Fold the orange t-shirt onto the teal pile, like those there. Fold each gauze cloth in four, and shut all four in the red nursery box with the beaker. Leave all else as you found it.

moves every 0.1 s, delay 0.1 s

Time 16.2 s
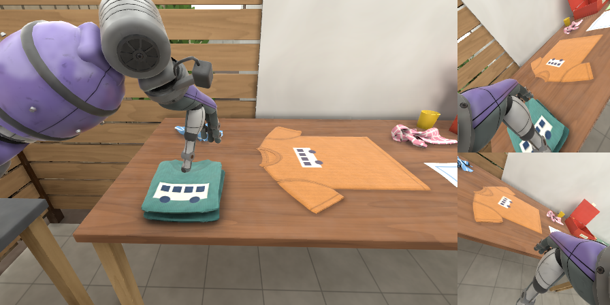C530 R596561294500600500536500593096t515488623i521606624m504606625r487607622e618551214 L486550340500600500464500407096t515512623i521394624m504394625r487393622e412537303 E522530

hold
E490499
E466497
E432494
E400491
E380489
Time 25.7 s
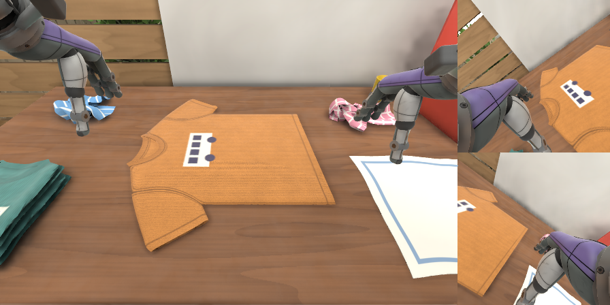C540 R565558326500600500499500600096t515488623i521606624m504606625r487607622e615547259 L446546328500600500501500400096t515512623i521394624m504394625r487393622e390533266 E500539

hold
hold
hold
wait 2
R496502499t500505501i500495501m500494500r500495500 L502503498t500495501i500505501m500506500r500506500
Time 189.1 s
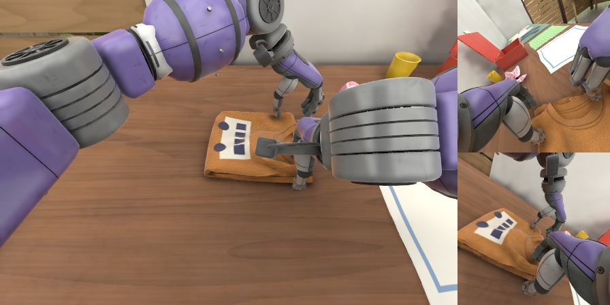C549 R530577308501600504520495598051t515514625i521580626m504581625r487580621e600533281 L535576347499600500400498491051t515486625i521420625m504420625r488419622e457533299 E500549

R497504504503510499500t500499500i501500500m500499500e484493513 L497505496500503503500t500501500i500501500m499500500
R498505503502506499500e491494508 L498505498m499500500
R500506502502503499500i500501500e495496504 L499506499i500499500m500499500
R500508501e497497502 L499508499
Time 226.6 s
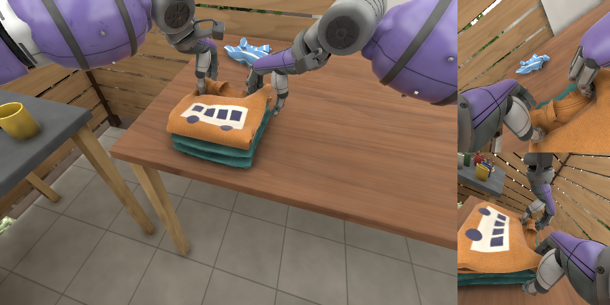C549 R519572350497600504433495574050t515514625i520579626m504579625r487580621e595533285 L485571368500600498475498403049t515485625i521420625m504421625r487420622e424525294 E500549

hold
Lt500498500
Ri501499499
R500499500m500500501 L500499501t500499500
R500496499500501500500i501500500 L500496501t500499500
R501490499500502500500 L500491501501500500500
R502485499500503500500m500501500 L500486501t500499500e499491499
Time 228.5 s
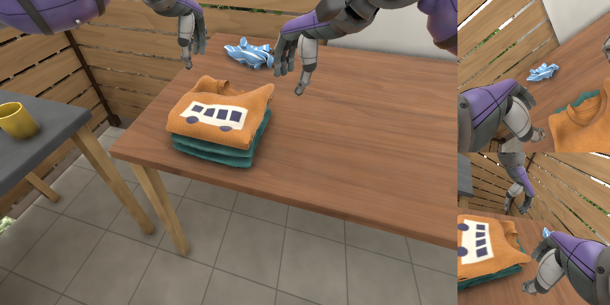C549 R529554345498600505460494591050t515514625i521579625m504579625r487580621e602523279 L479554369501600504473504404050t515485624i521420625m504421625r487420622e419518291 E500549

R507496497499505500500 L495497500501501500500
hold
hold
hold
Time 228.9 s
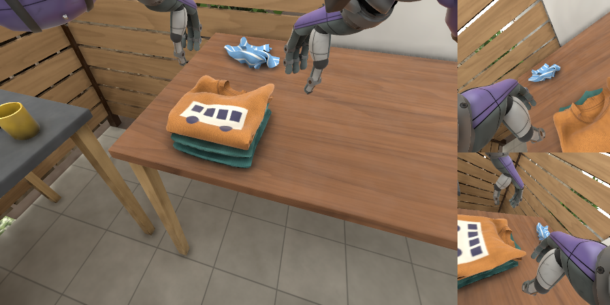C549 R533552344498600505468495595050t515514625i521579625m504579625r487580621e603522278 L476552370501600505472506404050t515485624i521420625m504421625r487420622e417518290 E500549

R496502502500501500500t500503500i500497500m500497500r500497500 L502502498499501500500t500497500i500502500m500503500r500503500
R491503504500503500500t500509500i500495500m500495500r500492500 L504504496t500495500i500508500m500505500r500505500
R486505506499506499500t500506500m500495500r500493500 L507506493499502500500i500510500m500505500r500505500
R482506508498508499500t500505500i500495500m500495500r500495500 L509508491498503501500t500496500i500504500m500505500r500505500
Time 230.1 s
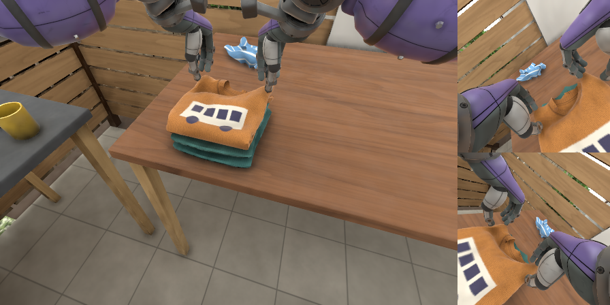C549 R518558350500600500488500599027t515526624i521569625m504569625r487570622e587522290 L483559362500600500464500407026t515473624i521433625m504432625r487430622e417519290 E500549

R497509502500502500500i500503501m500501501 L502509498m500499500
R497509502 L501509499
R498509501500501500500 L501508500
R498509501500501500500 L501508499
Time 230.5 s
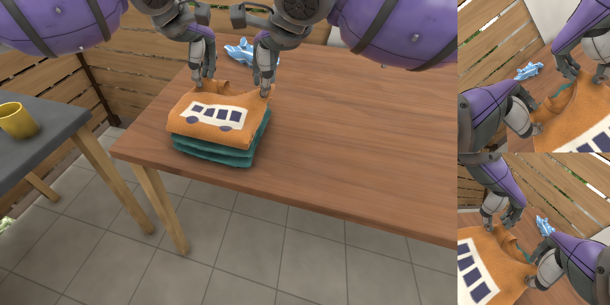C549 R516562351500600500491500600029t515525624i521569625m504569625r487570622e585523291 L485563361500600500463500407029t515475624i521431626m504430625r487430622e417521291 E500549

R498510501500501500500 L501509499
R499510502500501500500 L500509499
R499510501 L500508500
R499510501500501500500 L501508500
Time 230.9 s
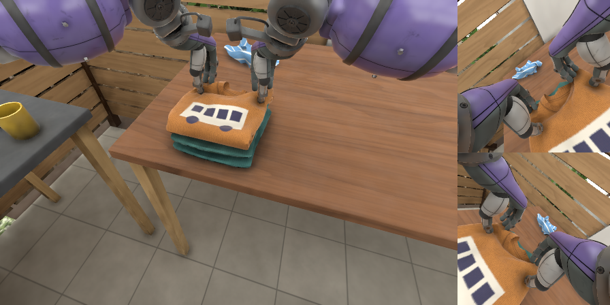C549 R516566352500600500493500600029t515525624i521569625m504569625r487570622e584525292 L485567361500600500463500407029t515475624i521431626m504430625r487430622e417523291 E500549

R499511501 L501509500
R500511501 L501509499
R500509500 L500507499
R500507500 L500505500
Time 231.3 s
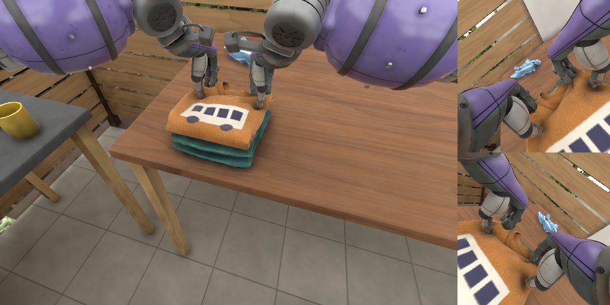C549 R515570352500600500493500600029t515525624i521569625m504569625r487570622e584527292 L485570361500600500463500407030t515475624i521431626m504430625r487430622e417525291 E500549

R501506500t500499500
Rm500502501 L500504500i501500499
hold
Rm500503501 Lm500500501
hold
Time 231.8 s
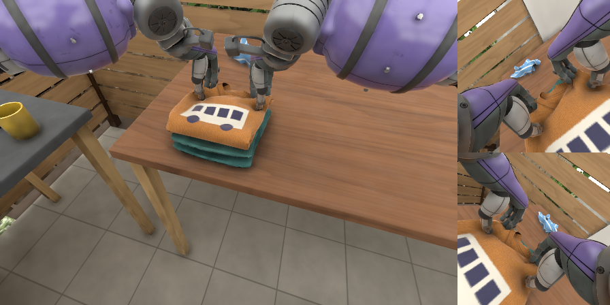C549 R515571352500600500493500600029t515524624i521569625m504568624r487570622e584528292 L486571361500600501463501407030t515476624i521430625m504431625r487430622e417525291 E500549

Rt501498501i501502500m499504502r500501500 Lt500499500i500499500r500502500
R501505501t501492501i501508500m499511502r500506500 L500504501t500501500i500498500m500498500r500500501
R501505502t501486501i501514500m499517502r500511500 L500504502t500505500i500494501m500494500r500495500
R501505502t500484499i500515499m500519501 L500504503t500510500i500491501m500490500r500489500
R501505502t500485499i500510499m500516501 L501504503t500510500i500491501m500490501r500489499
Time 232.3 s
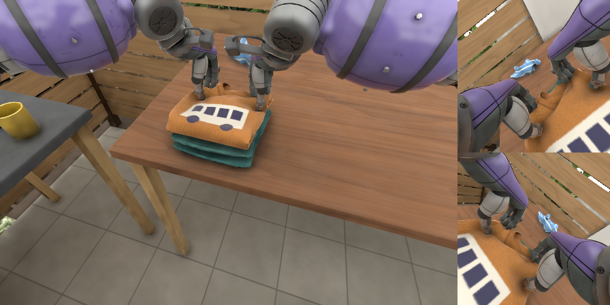C549 R515571353500600500493500600045t515519625i522578625m503579626r487578622e584528292 L485571361500600501463501407035t515478624i521427625m504429625r487428622e417525291 E500549

R501504502t500488499m500503500 L501503503t500510500i500493500m500491501r500493500
R501503502i499499501m500495500 L501503502t500509500i500496500m500494500
Rt500507500i499495500m500497499r500499500 L500503502i500497500m500496500
R500502501t501518499i499490500m501497499 L500502502t500507501i500499500m500499500
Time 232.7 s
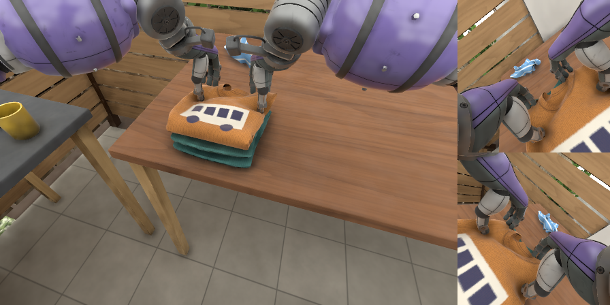C549 R516572354500600500493500600061t515510624i522585625m504586626r487581622e584528292 L486571362500600500463500407050t515484624i521419626m504419625r487419622e418525291 E500549

R500502502t501525497i500488499m500497499 L500502502t500507501i500501500m500502500
R501502503t501523497i500490500m500496500r500499500 L501503503
R501503503t501514498m500495500r500496500 L501503503t500501500m500501500r500502500
R501502503t500504500m500496500r500494500 L500503503t500493500i500503500r500504500
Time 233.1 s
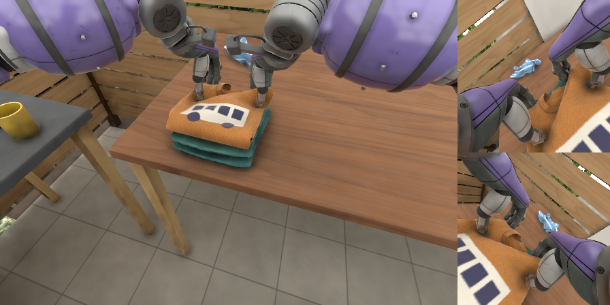C549 R516572354500600499493501600031t516530622i521572625m504581625r487580622e583528292 L486571363500600500463500407055t515489625i521419626m504419625r487419622e419526292 E500549

Rt500499501m500496500r500493500 Lt501486498i500505499m500502499
Rt500498501r500494500 Lt501481497i500508499m500503499
Rt500498501r500496500 Lt501484498m500504499r500502500
Rt500497501r500497500 L501502501t501491499m500503500r500504500
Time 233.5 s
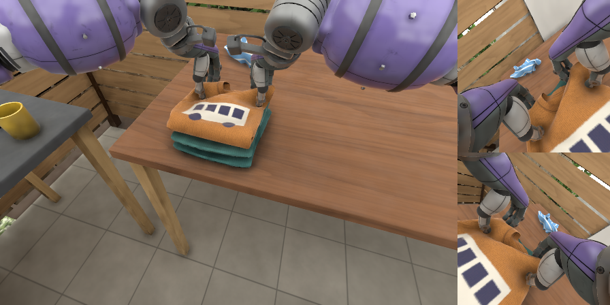C549 R516572355500600500493500600029t516530623i521571625m504577625r487572622e583528292 L486571363500600500463500407040t515478623i521425625m504421624r487423622e420526292 E500549

Ri500501500 Lt500499500i500501500m500503500r500505500
Rt499497501 Lt500501501m500502501r500505500
R500501500 L500501501t500501501i500499501
R501497500t499496501 L500497501t500501501
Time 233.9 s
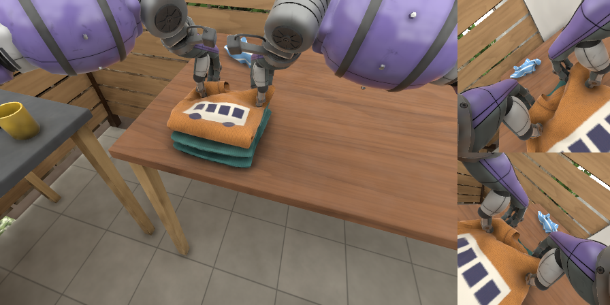C549 R516572355500600500493500600030t516529623i521572625m504576625r487570622e583528292 L486571364500600500463500407036t515476623i521427625m504424625r487428622e420526292 E500549

R501491500 L500491501m500501500r500502500
R501483500 L500484501i500501500m500502500e501489500
R502477500 L500479501r500502500
R503478499e502486498 L499479501
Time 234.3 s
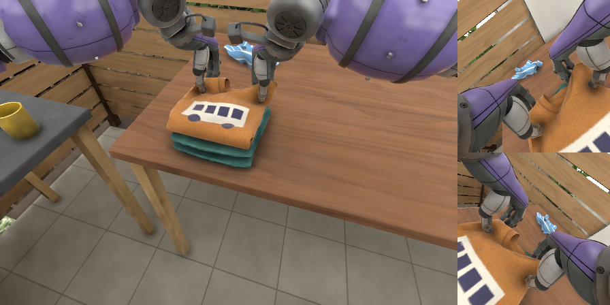C549 R516568355500600500493500600033t515526624i521572625m504576625r487570622e583526292 L486568364500600500463500407036t515477624i521426626m504425625r487430622e420524292 E500549

R505480498t500493500i500503500m500499500r500506500 L499481501r500501500
R507483497501500500500t500488500i500508500m500504500r500510500 L499483502t500508500i500495500m500495500r500490500
R509485496r500510500 L498485502t500510500i500493500m500493500r500490500
R511485494501500500500 L498485503501500500500r500490500
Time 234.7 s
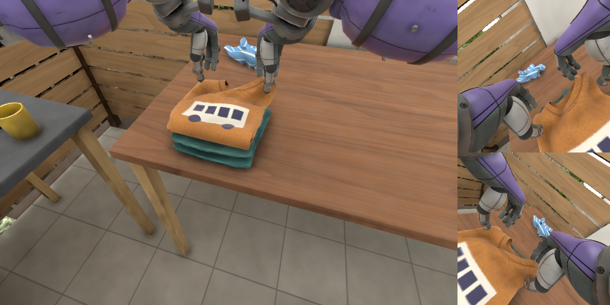C549 R519560354500600500493500600044t515518624i521577625m504578625r487577622e585522291 L486560364500600500463500407041t515480624i521424626m504424625r487427622e420520292 E500549

R513486492501500500500 L497486503502500500500t500504500r500495500
R516487490502500500500 L495487504502500499500
R519487489502500500500 L494488505502500499500
R521489487502500500500 L494489505502500499500
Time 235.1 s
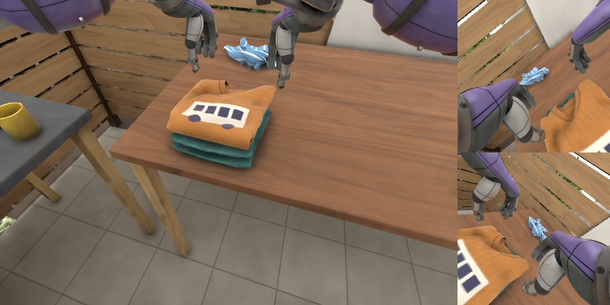C549 R525554351500600503493497600051t515514624i521580625m504580625r487580622e590520288 L484554366501600502463503407052t515487624i521420625m504420625r487419622e420518292 E500549

R523491486502500500500 L495490505502500499500
R525493485503500500500 L494492506503500499500
R525494485503500500500 L493494507503500499500
R521496488502500501500 L494496505502500499500
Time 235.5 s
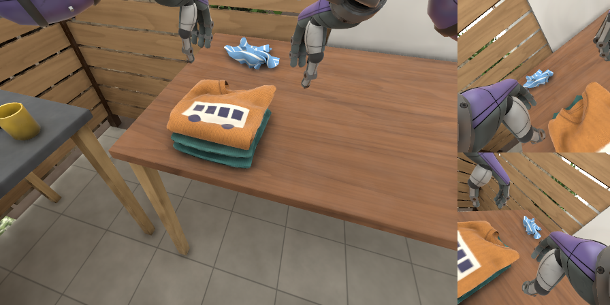C549 R533550346500600506493494600051t515514624i521580625m504580625r487581622e599519281 L482550368502600505463506407052t515487624i521420625m504420625r487419622e419517291 E500549

R515498492501500500500 L496498504502500499500
R508500496
R502500498500500500500 L499500501
hold
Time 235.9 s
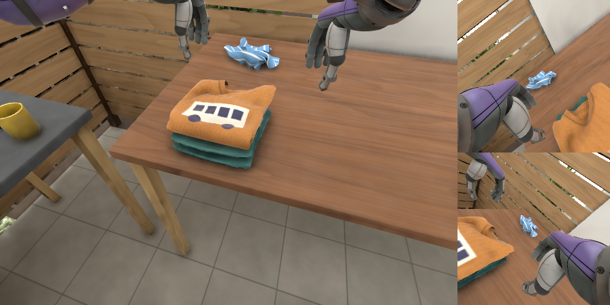C549 R540549342500600509493491599051t515514624i521580625m504580625r487581622e605520275 L480549370503600508463509407052t515487624i521420625m504420625r487419622e418517291 E500549

R500500500
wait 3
R501500501
hold
hold
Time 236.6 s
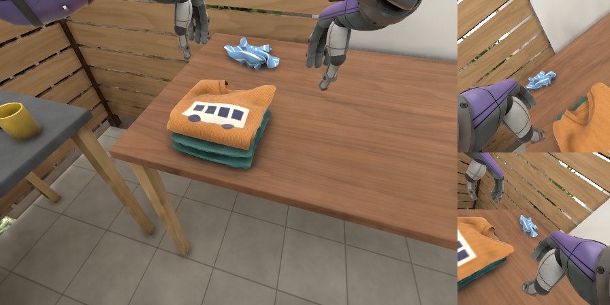C549 R540549342499600509493491599051t515514624i521580625m504580625r487581622e606520275 L480549370503600508463509407052t515487624i521420625m504420625r487419622e418517290 E500549

hold
B504500497
B513500491
R500501501 B527500481
B540500472
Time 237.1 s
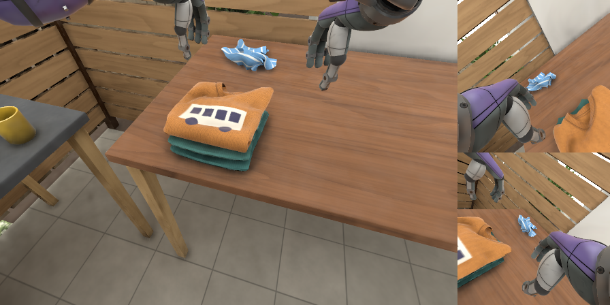C549 R540549342499600509494491599051t515514624i521580625m504580625r487581622e606520276 L480549370503600509463509407052t515487624i521420625m504420625r487419622e418518291 E500549

B552500465
B559499460
B563499456
B564499455
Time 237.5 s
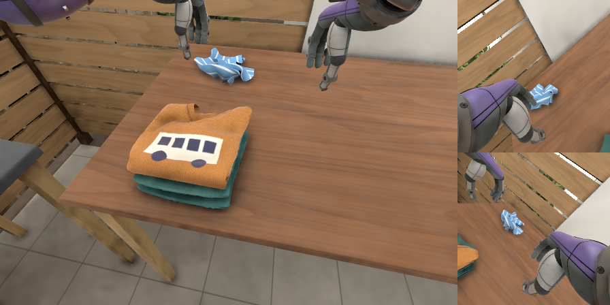C549 R540549342499600509494491599051t515514624i521580625m504580625r487581622e605520273 L480549370503600508463509407052t515487624i521420625m504420625r487419622e417517286 E500549

B564499455
B560499458
B551499465
B541500472
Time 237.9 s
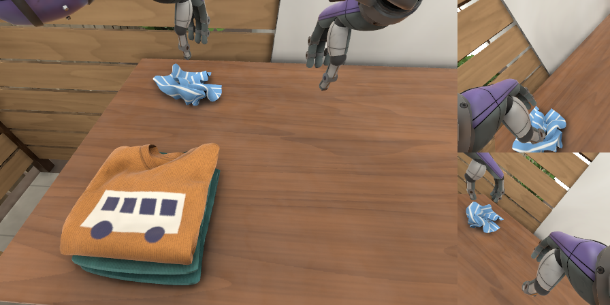C549 R540549342499600508494492599051t515514624i521580625m504580625r487581622e605520273 L480549370503600508463509407052t515487624i521420625m504420625r487419622e417517286 E500549

B529500480
B515500489
hold
hold
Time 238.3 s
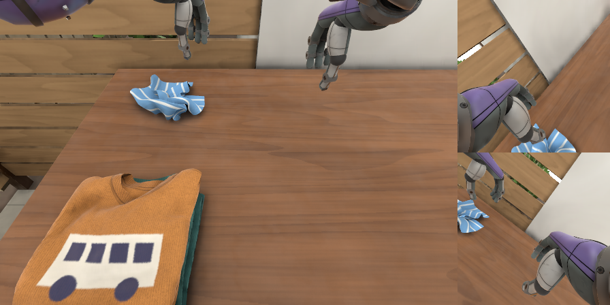C549 R540549342499600508493492599051t515514624i521580625m504580625r487581622e606520274 L480549370503600508463509407052t515487624i521420625m504420625r487419622e418517290 E500549

hold
hold
hold
hold
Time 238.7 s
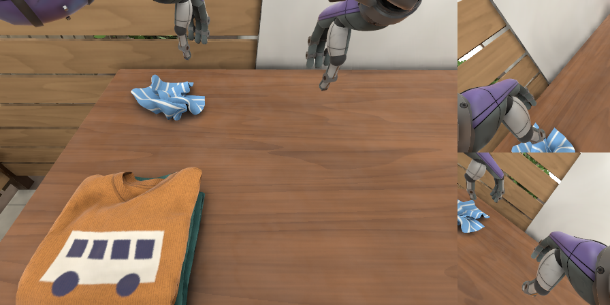C549 R540549342499600509494491599051t515514624i521580625m504580625r487581622e606520275 L480549370503600508463509407052t515487624i521420625m504420625r487419622e418517290 E500549

R499500500t500501500r500499500 L500500500t500498500i500501500m500501500r500501500
R497502502t500507500i500494500m500494500r500494500 L497504505500501500500t500493500i500506500m500506500r500506500
R494505505500499500500t500512500i500489500m500489500r500488500 L494508510t500487500i500512500m500512500r500512500
R489508508500497500500t500511500i500489500m500489500r500489500 L491513516500502500500t500492500i500509500m500509500r500508500
R486510510499496500500t500502500i500499500m500501500r500496500 L488516520499503500500t501495499i500503499m500501499r500505500
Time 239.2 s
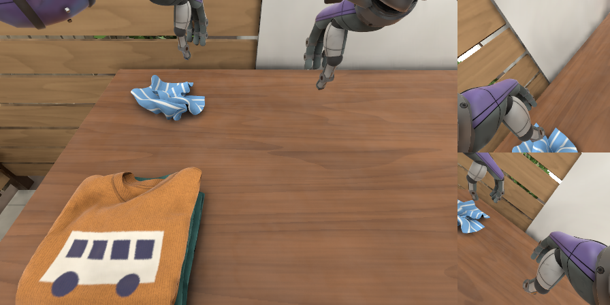C549 R539550343499600509493491599041t515519624i521575625m504575625r487575622e605520276 L479551372503600508463509408040t515481624i521425626m504425625r487425622e418518291 E500549

R484510511499497500500t501508499i500497500m500499500r500497500 L487519521499504500500t500501500i500502500m500502500r500503500
R484510511499497500500t500502500m500497500 L487519521499504501500i500501500m500501500
R484510511499496500500t500503500i500497500m500497500r500498500 L489519519499503501500t500494499i500505499m500504500
R484510511499496500500t501509498i500493499m500495499 L491518517499503501500t500499500i500502500m500501500
